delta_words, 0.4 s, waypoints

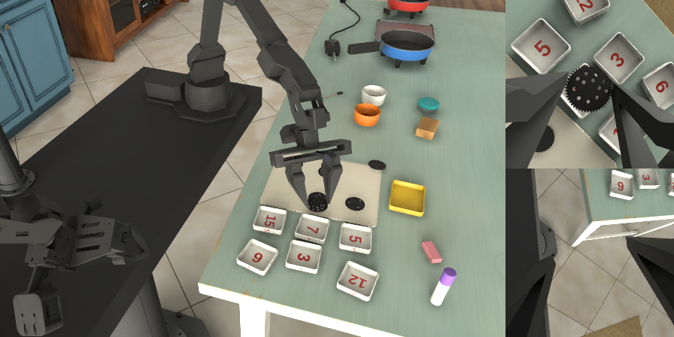R -187 482 375, 45 81 37, 89 -40 -21, 66. L 120 546 557, 14 87 -48, -96 0 -28, 41. Camera 635, 0 64 76, 100 0 0

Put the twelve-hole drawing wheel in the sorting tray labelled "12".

R right 0 tipaway 0 L right 56 down 26 near 113 cw 1 close 3
